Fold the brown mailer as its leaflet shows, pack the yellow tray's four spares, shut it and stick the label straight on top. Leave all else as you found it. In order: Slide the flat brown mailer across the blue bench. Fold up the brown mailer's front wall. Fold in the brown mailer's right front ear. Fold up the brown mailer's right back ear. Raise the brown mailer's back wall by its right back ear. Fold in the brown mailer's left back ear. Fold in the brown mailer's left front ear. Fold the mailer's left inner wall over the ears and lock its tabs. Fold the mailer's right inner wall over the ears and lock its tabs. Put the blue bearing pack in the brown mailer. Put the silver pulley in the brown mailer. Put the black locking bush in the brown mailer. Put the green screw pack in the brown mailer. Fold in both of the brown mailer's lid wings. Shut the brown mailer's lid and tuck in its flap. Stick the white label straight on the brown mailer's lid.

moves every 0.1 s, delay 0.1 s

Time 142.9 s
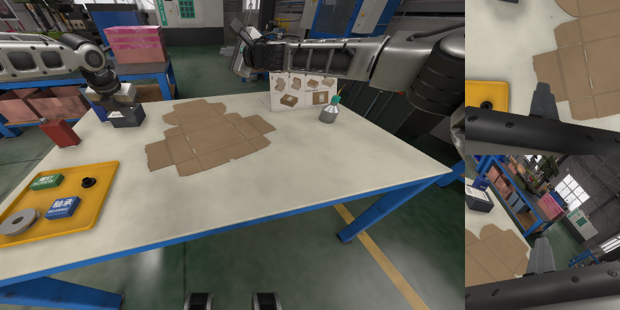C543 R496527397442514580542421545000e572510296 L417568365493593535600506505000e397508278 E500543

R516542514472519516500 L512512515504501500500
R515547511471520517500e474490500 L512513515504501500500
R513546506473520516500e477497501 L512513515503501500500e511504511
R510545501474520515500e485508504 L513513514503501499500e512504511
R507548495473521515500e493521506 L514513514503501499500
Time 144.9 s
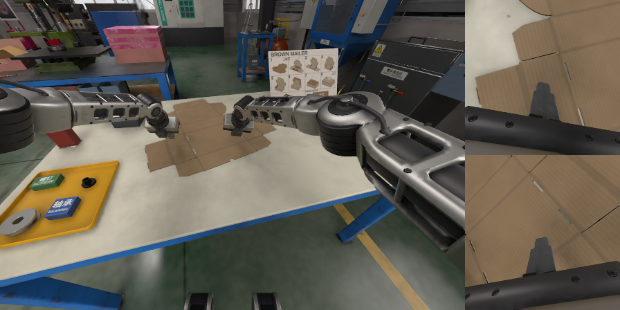C543 R503604388482582554598518505000e549536300 L436604383497588548600503501000e414528294 E500543

R501521501 L500521500e507510504
R500510500 L500510500
hold
hold
R501505494498500499500 L504506496498500499500
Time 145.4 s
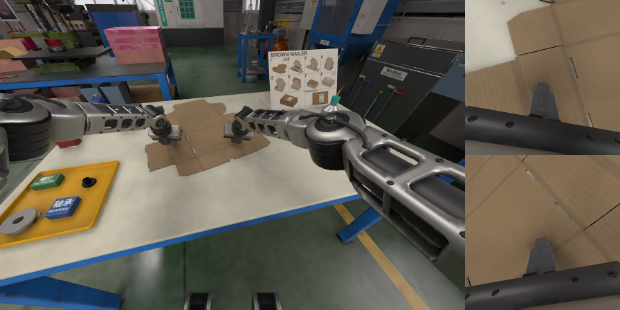C543 R503608388482582555598518505000e547540300 L436608383497587549600503501000e416530295 E500543

R502505487497500499500 L507505492
R504505475494500498500 L510505486496501499500
R505506465491500498500e522477503 L510506480494501499500e492502496
R506507460490500498500e523480502 L510506478494500499500
R506507459489500498500e523487501 L508506477494500499500
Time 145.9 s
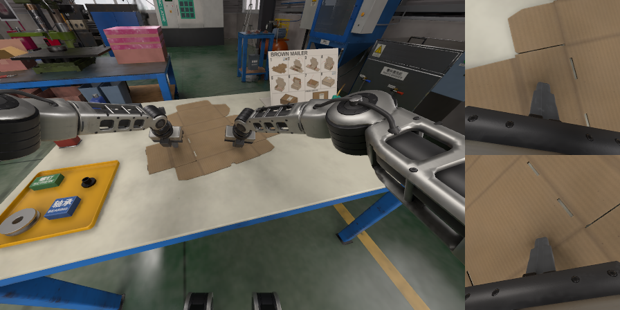C543 R505608376485587548599515503000e557530301 L440608377498590545600502500000e413528293 E500543

R506506459489499498500 L509506477493500499500
R505506460490499498500 L509506477493500499500
R506506460490500497500 L509506477494501499500
R505506460490500497500 L509506477494501499500
R505506461491500498500e510489498 L509506477493500499500
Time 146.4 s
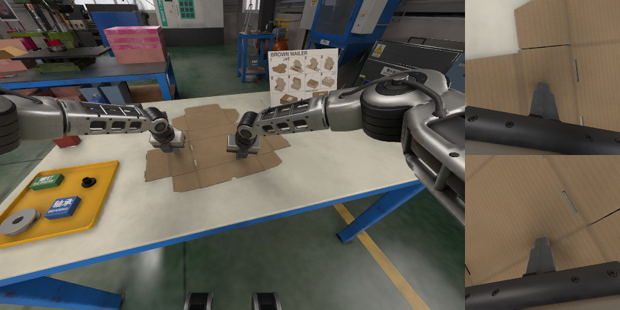C543 R508608356489594533599511502000e566524300 L444608366499593537600501500000e409525291 E500543

R506506461491500498500 L509506477493500499500
R507506461490500498500 L510506476494500499500
R508506460490500497500 L510506477494500499500
R508506461491500497500 L510506477494500499500
R508506460491500497500e506493498 L510506477494500500500
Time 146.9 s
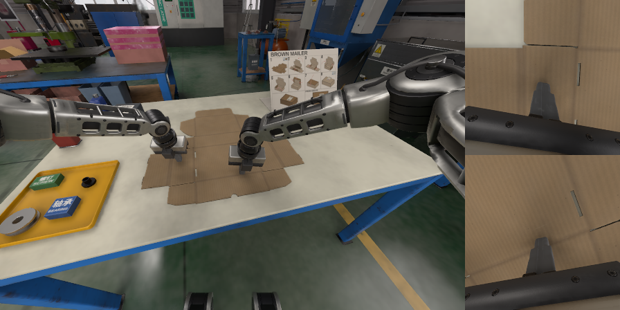C543 R511609336493598519600508500000e572519299 L449608355501596529600499500000e407524290 E500543

R509506461491500497500 L510506476493500500500
R509507460491500496500 L510506476493500500500
R509507460491500496500 L510506476494500500500e501496500
R509506460492500497500 L511505477494500500500
R508506468495500498500 L509505481495500500500
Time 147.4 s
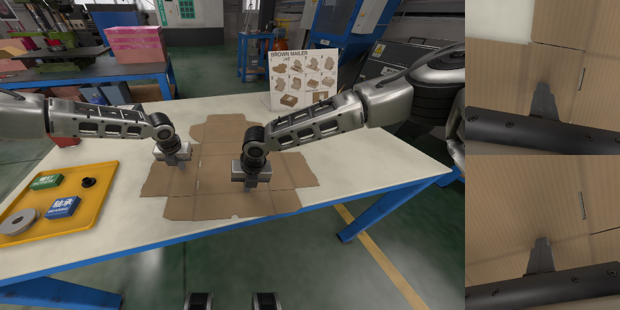C543 R514609319497600507600503500000e574516298 L454609344501598521600499500000e407522290 E500543

R505506477e502496499 L506505487
R503506487 L503505492498500500500
hold
L500505497498500500500
R502506496
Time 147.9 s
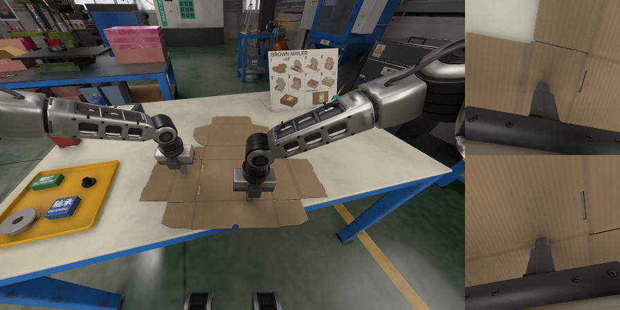C543 R516609312498600505600502499000e575514297 L457609341501598518600499500000e407521290 E500543

hold
L499505497
R501505494 L496505497
R500505492 L492505496
R497505490 L489505495498500501500
R496506489 L488505495
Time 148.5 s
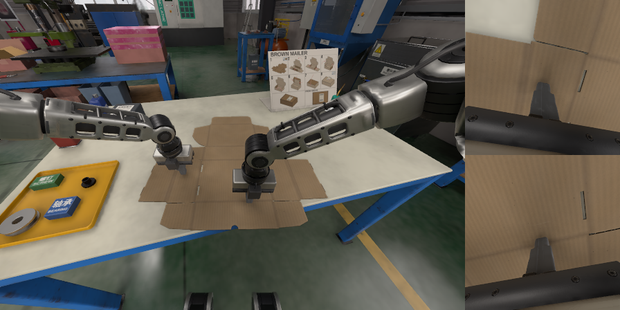C543 R515609310498600505600502499000e575514297 L456609340502598517600498499000e406521289 E500543

R497506491 L491505496
hold
hold
R501505496498499500500
hold
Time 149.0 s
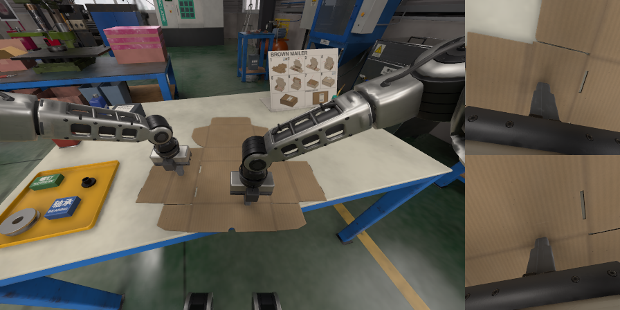C543 R514609309498600505600502499000e574514297 L454609339502599516600498499000e405521288 E500543

hold
R502489495500497498500 L497495499498500499500
R503475494500492497500 L499486499497500497500
R502475496502487497500 L509483500498500494500
R503486496503484497540e498485496 L519488499497500494500
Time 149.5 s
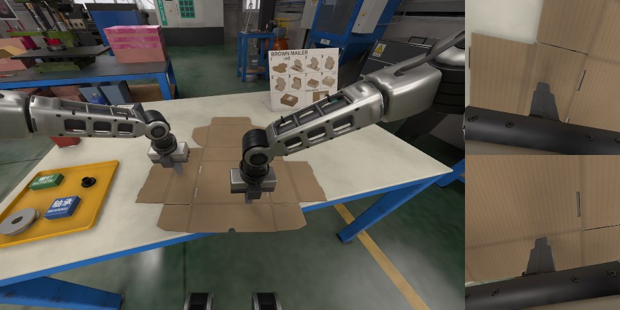C543 R514602307500600505599499511000e575509296 L455604338507599513600493500000e403520287 E500543

R502494496503483496540e495489498 L523494500497500494500
R502497496503482496540e496493499 L524497500498500495500
R502498496503482496540 L525498500498500495500
R503499496504482496540 L526500500497501495500
R503499496504482496534 L525501500498501494500e511503507
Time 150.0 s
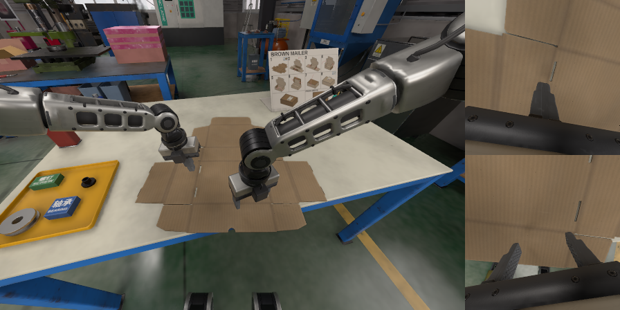C543 R515599305504599511592492539086e573505295 L467602338516598509599484500000e407521289 E500543

R502499496503482496500 L524500500498500494500
R502500496503482496500 L524500500498500495500
R502501496504482496500 L525501500498500495500
R502500496504483496500 L525501500498500495500
R501500497503483496500 L524501500498500495500
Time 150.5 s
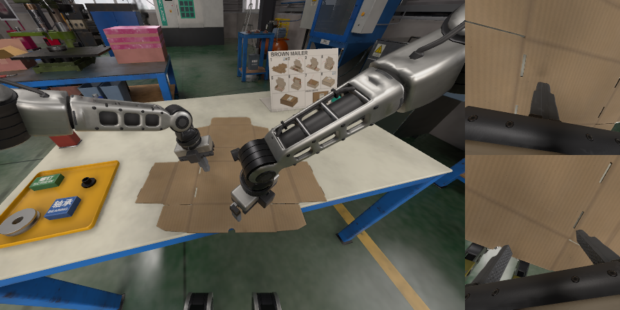C543 R517600302506598520572482567110e571503294 L480603338525597505597475500000e413524293 E500543

R501500497503482496500 L522505500498500494500
R501500496503482496500e495493498 L518509501498500494500
R501500496503482496500e494493498 L511511500498501496500
R501500496503482496500e496494498 L504511500
R502501496503482496500e496496499 L500510500500500499500e502503501
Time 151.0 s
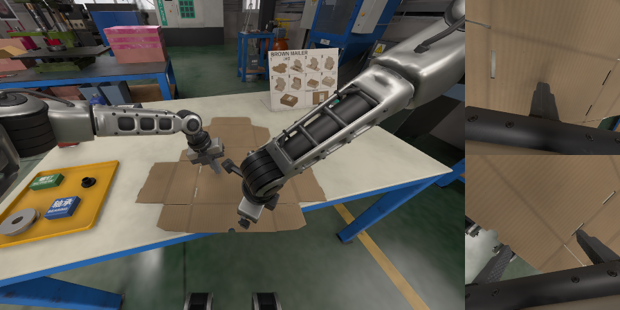C543 R517599300505596529541472587110e569500293 L490607338534594501594466501000e418530296 E500543

R501501496504483496500e497496500 L500509500
R501500496504483497500e495495498 L500508500
R501500496503482496500e497495498 L500510500
R501500496503482496500e497496498 L499512500
R501501496503484496500 L499515499
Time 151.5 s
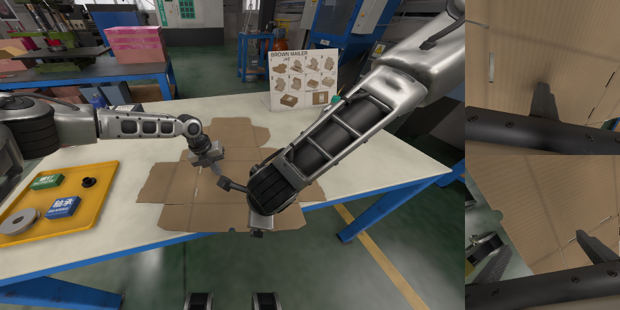C543 R518599298501593536508464593110e567497293 L490609339535594501594465501000e419531296 E500543

R501501498502490498500
hold
hold
hold
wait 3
R500501503
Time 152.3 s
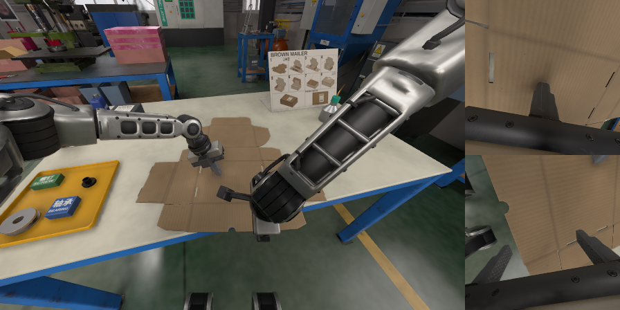C543 R518599298500593538499462593110e566497293 L490609339535594501594465501000e418531296 E500543

hold
hold
hold
R500516506499499500500e500516507
R500530511e506534513
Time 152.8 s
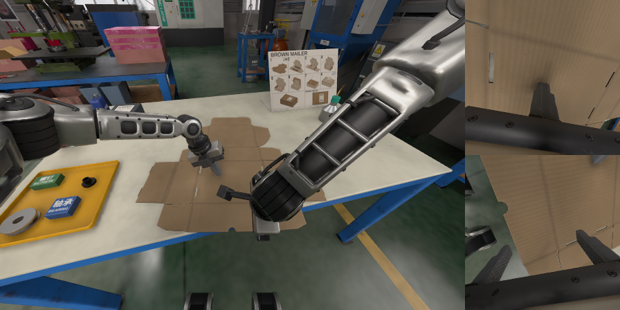C543 R518600298499592538499462592110e566497293 L490609339535594501594465501000e418531296 E500543

R501524513e510531510
R501506511501500500500e511516503
R500488509505500500500e511502499
R499476510508500500500
R498470512508500501500
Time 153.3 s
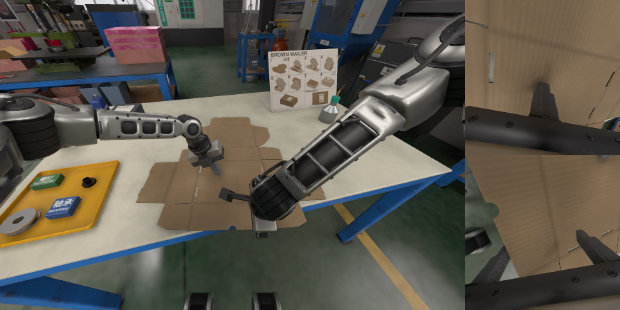C543 R519605302500592540498460592110e571508297 L489609339535594502594465501000e418531296 E500543

R498470515506500501500 L500515497
R498473519503501501500
R498476523499501501500
R498482526495501500500
R498488528491501500500
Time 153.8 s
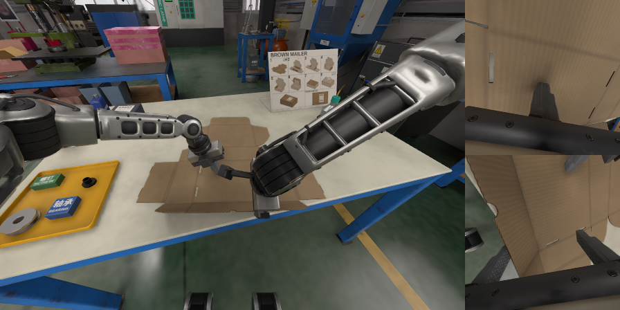C543 R519591309500591542498458591110e576499292 L490609340535594502594465501000e419531296 E500543

R498493529488500501500
R498498530487500501500
R498503529487500500500
R499506529489500500500
R499509529493500500500
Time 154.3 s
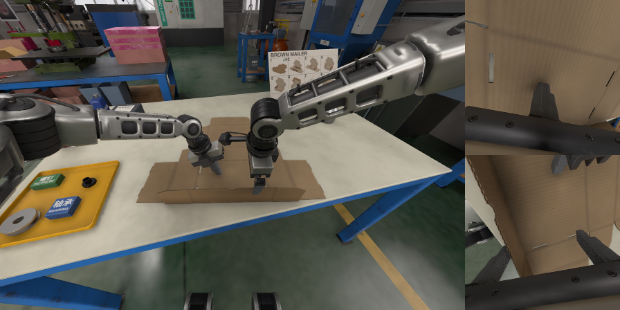C543 R518589323500598519498481598110e579501292 L490609340535594502594465501000e419531296 E500543

R499512529497500500500e490514508
R499516528499500500500e489513507
R499520526
R499523522
R500521516
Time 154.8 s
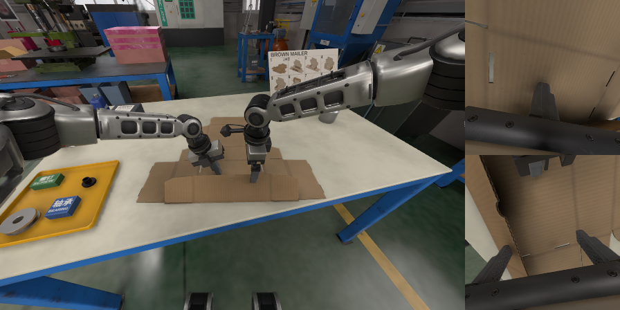C543 R518596336500599513498487599110e574509296 L490609340535594502594465501000e419531296 E500543

R500502499
R501483482
R501478465e513472488
R502480457e513472487
R508479458e516475485
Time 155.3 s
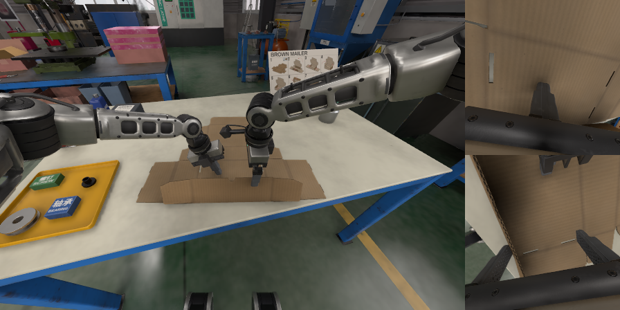C543 R518591327500599514498486599110e576506295 L490609340535594502594465501000e419531296 E500543

R513476466e520478483
R510484480e514486488
hold
hold
hold
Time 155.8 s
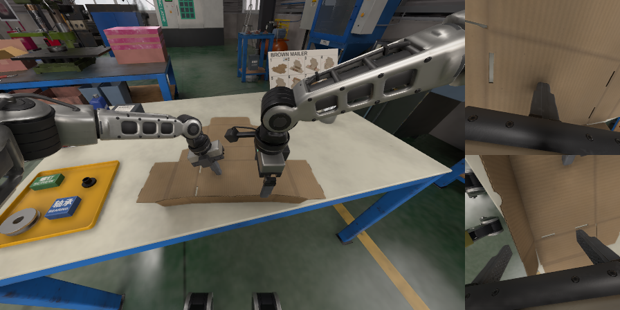C543 R522584315500599514498486599110e584497288 L490609340535594502594465501000e419531296 E500543

hold
R512501492497507504460
R524502483495513507460
R529503480494515508460
R528503480494516508460
